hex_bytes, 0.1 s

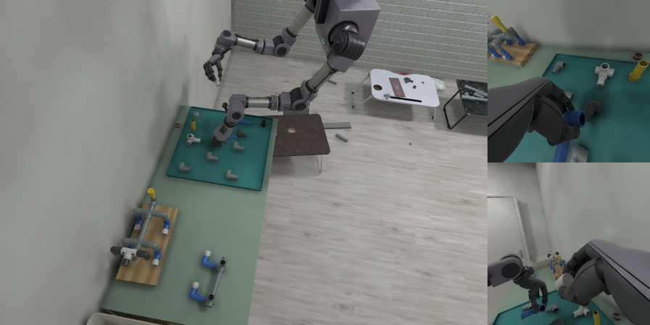R -108 1126 1315, 25 52 -82, -75 -43 -50, 21, tips 15 27 124, 22 62 126, 5 62 125, -12 43 56, -28 40 51. L -73 1315 1081, 9 94 34, 75 -29 60, 27, tips 15 -23 124, 22 -65 125, 5 -67 125, -12 -42 57, -27 -39 53. Base. Camera 1428, 2 82 57, 100 -3 0

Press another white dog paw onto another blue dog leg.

7E38297CD86B770779F0D8008008008008008008008008008008008008008008009408A77E96EC86A7B4DE4800800800800800800800800800800800800800800800800800800
